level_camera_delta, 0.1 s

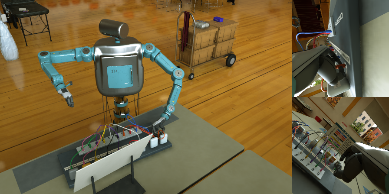R -487 951 1383, 22 93 -31, 52 -38 -76, 6, tips 18 32 106, 18 62 108, 6 44 74. L 94 1200 1386, 12 62 -78, 99 1 16, 1, tips 16 -35 106, 18 -57 109, 7 -45 62. Base. Camera 1244, 0 53 85, 100 0 0

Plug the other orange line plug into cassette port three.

R501500499500500500501t500500500i500500500m500500500 L504512504501500499499t505480488i505520484m500500500 B500500500
